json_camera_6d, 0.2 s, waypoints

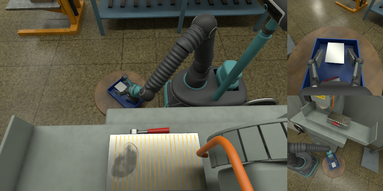R -130 -47 981, -63 -16 76, 62 -70 37, 72. Camera 1485, -2 -48 -88
{"arm": {"position": [-0.130, -0.047, 0.981], "rotation": [-0.468, -0.699, -0.541, 0.618, -0.696, 0.366], "gripper": 0.072}}

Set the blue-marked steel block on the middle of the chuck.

{"arm": {"position": [-0.137, -0.048, 0.989], "rotation": [-0.471, -0.695, -0.544, 0.609, -0.702, 0.370], "gripper": 0.072}}
